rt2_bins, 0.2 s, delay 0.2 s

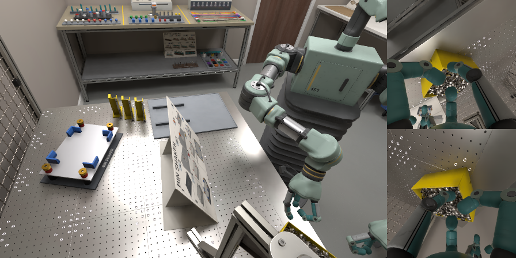R 665 -64 111, 44 -4 -90, -26 95 -17, 9, tips 0 0 147, 16 9 108, -16 10 108. L 728 125 112, 38 -23 -90, 77 61 17, 9, tips 0 0 146, 16 -10 108, -16 -10 108. Base. Camera 1080 -283 767, -69 -22 -69, -36 93 6

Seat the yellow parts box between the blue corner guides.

0 128 128 128 128 128 128 238 128 128 128 128 128 128 128 128 128 128 128 128 128 128 128 237 128 128 128 128 128 128 128 128 128 144 135 125
